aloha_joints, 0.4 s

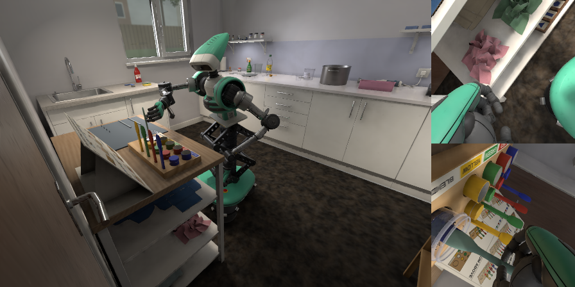R joints 100 11 -88 97 14 -43 -7, 591 203 1002, 97 11 -23, -12 99 -1, 1, tips 18 34 106, 18 56 108, 7 44 64, -10 43 56, -22 42 51. L joints -42 28 10 118 25 -52 7, 173 334 515, -43 0 -90, -90 0 43, 12, tips 17 -28 107, 18 -67 108, 6 -43 74, -10 -40 66, -22 -39 59. Torso joints 166. Base. Camera 669 1226 1347, -38 -80 -46, -90 44 -3
[-0.741, 0.496, 0.166, 2.052, 0.439, -0.906, 0.118, 0.13, 0.017, -0.028, 0.107, 0.018, -0.067, 0.108, 0.006, -0.043, 0.074, -0.010, -0.040, 0.066, -0.022, -0.039, 0.059, 1.737, 0.191, -1.544, 1.694, 0.252, -0.753, -0.114, 0.01, 0.018, 0.034, 0.106, 0.018, 0.056, 0.108, 0.007, 0.044, 0.064, -0.010, 0.043, 0.056, -0.022, 0.042, 0.051, 0.166, 0.000, 0.000, 0.000]

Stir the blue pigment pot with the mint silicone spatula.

[-0.737, 0.496, 0.164, 2.047, 0.439, -0.906, 0.118, 0.13, 0.017, -0.028, 0.107, 0.017, -0.067, 0.108, 0.006, -0.043, 0.074, -0.010, -0.040, 0.066, -0.021, -0.039, 0.059, 1.735, 0.231, -1.549, 1.795, 0.231, -0.810, -0.086, 0.00, 0.018, 0.038, 0.104, 0.019, 0.051, 0.105, 0.007, 0.044, 0.064, -0.010, 0.043, 0.057, -0.021, 0.042, 0.051, 0.167, 0.000, 0.000, 0.000]
